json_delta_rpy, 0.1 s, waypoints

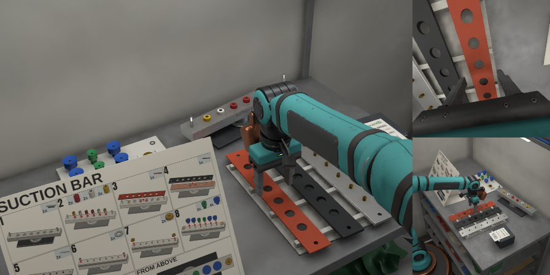R 499 -157 55, 0 0 -100, 24 97 0, 69. Base. Camera -109 515 849, 64 -50 -59, -64 -76 -4

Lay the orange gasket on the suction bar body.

{"arm": {"position": {"x": 0.0, "y": -0.6, "z": -25.2}}, "base": {"forward": 0.1, "left": -0.1, "turn_left": 0.0}}
